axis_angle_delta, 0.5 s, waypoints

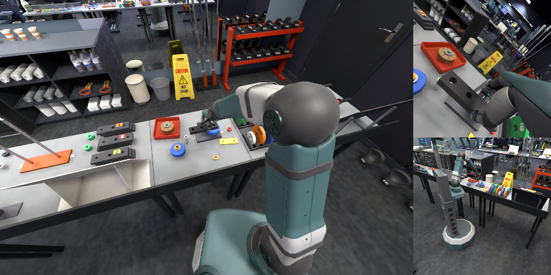R 536 287 947, -1 0 -100, 87 49 0, 29, tips 15 24 124, 21 68 125, 3 68 126. Base. Head 11 53. Camera 13 188 1543, 60 12 -79, 19 -98 0

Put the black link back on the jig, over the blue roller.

position: 6.3 1.1 5.3; rotation: -0.11 -0.04 -0.99 1.8; gripper: 1.4; thumb: 0.6 5.0 -2.6; index: -0.1 -3.3 -1.5; middle: 0.1 -2.1 -0.8
base: 0.0 0.0 0.0
